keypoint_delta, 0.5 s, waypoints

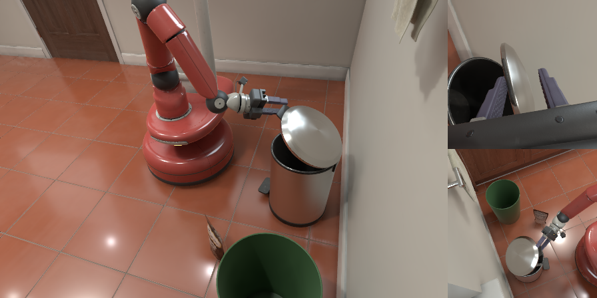R 144 575 807, 95 28 15, 31 -90 -30, 47. Camera 1084, -6 68 73, 100 9 0

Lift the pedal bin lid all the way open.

R581399462486521490492547464
